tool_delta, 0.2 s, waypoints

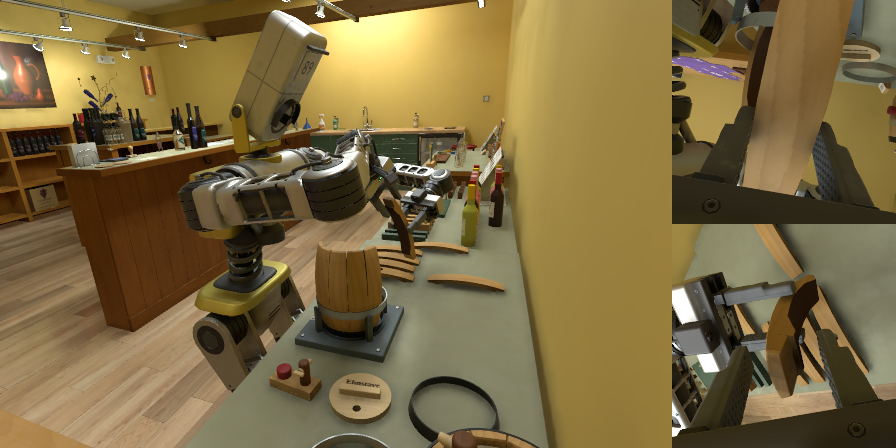R 129 258 942, 46 78 43, -57 63 -53, 50. L 167 333 979, -66 44 -61, 68 0 -73, 44. Base. Camera 554, -2 31 95, 100 5 0

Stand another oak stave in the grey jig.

R500500507500500500500 L500500500500500500490
